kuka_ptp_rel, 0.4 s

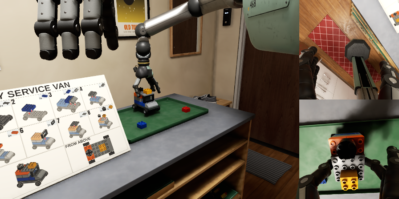R joints 93 73 -114 84 -68 2 -123, 484 -561 113, 1 0 -100, -71 -71 -1, 57, tips 0 -39 144, 23 84 143, 0 35 146, -23 81 144. L joints 142 44 -122 126 -74 32 -103, 438 205 394, 0 0 -100, 0 -100 0, 126, tips 0 76 145, 23 -74 147, 0 -74 147, -23 -74 147. Torso joints 883. Base. Camera 339 475 397, 11 -95 -29, -99 -10 -4

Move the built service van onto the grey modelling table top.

R: PTP_REL {A1 2.11, A2 2.58, A3 0.44, A4 15.15, A5 -2.34, A6 -4.45, A7 19.76}
R: GRIP(41.8)
R: SET_index({index_x 0.0, index_y -2.1, index_z 0.7})
R: SET_ring({ring_x 0.0, ring_y -3.4, ring_z 1.4})
L: PTP_REL {A1 -0.09, A2 -0.10, A3 -0.02, A4 -0.12, A5 0.04, A6 -0.03, A7 -0.03}
